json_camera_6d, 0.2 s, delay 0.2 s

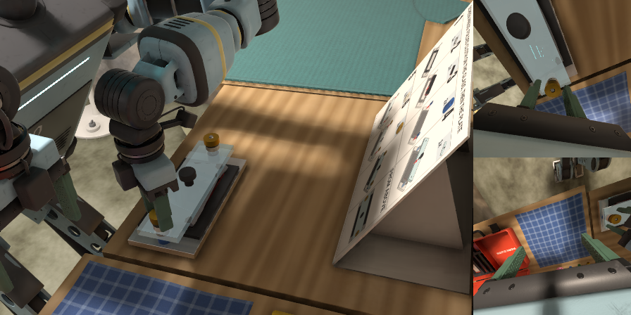R -234 102 638, 9 79 60, 42 -58 70, 110. L -122 87 842, 9 80 60, 51 48 -71, 43. Camera 635, -9 -79 -60
{"right": {"position": [-0.234, 0.102, 0.638], "rotation": [-0.901, -0.190, 0.390, 0.424, -0.577, 0.698], "gripper": 0.110}, "left": {"position": [-0.122, 0.087, 0.842], "rotation": [0.852, -0.375, 0.364, 0.514, 0.476, -0.713], "gripper": 0.043}}

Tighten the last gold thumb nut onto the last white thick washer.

{"right": {"position": [-0.234, 0.102, 0.638], "rotation": [-0.901, -0.190, 0.389, 0.424, -0.577, 0.698], "gripper": 0.110}, "left": {"position": [-0.123, 0.087, 0.842], "rotation": [0.798, -0.420, 0.433, 0.596, 0.437, -0.674], "gripper": 0.043}}
